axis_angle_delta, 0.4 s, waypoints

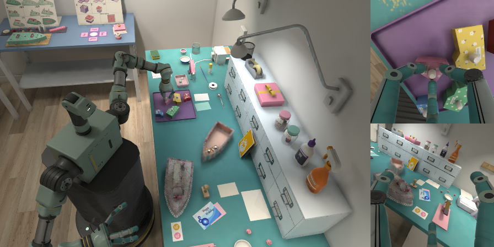R 400 -216 276, 57 82 -7, 81 -58 -12, 142, tips 0 -82 147, 71 41 147, -71 41 147. L 55 678 52, 0 0 -100, 72 70 0, 32, tips 0 24 146, 20 -12 146, -21 -12 146. Base. Camera 717 -453 1304, -26 59 -76, 90 44 3

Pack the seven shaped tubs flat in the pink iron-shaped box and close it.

right position: 0.0 0.0 0.0; rotation: 0.83 -0.50 -0.23 0.1
left position: 0.0 0.0 -0.1; rotation: 0.88 0.26 0.39 0.2; gripper: 2.4; thumb: 0.0 -0.7 0.0; index: -0.6 0.4 0.0; middle: 0.6 0.3 0.0
base: 0.0 0.0 0.0
